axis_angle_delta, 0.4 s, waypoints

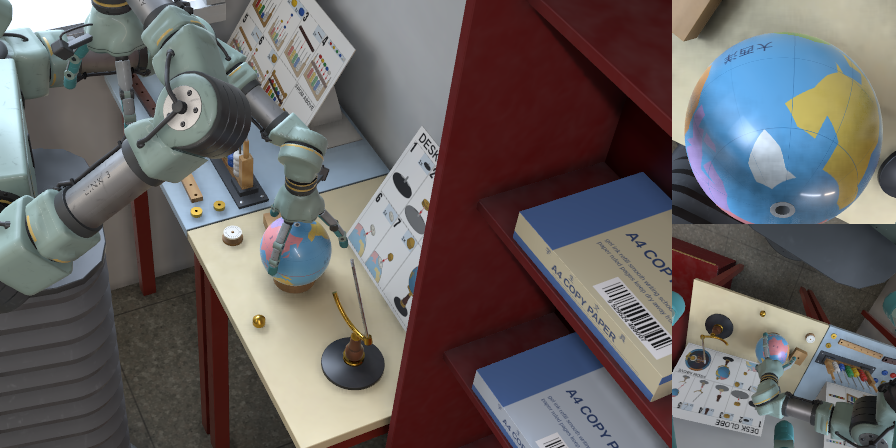R 253 6 611, 0 0 -100, 0 100 0, 142, tips 0 -82 147, 71 41 147, -71 41 147. L 566 132 101, -1 0 -100, 97 -26 -1, 142, tips 0 91 142, 79 -46 142, -78 -45 141. Base. Camera 164 -1197 1533, 24 67 -70, 96 -28 7

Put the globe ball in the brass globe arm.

right position: 0.0 0.0 0.0
left position: 0.1 0.0 -1.7; rotation: -0.20 -0.97 -0.12 0.2; thumb: 0.0 -0.3 0.1; index: -0.2 0.1 0.1; middle: 0.1 0.1 0.1
base: 0.0 0.0 0.0
